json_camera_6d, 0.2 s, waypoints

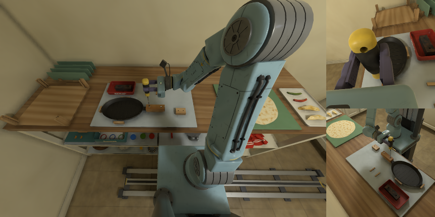R -80 -119 519, -100 5 0, -4 -83 56, 33. Camera 590, 0 -56 -83
{"arm": {"position": [-0.080, -0.119, 0.519], "rotation": [-0.023, -0.556, -0.831, -0.043, -0.830, 0.556], "gripper": 0.033}}

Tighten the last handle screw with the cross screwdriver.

{"arm": {"position": [-0.083, -0.121, 0.518], "rotation": [-0.024, -0.553, -0.833, -0.088, -0.829, 0.552], "gripper": 0.000}}
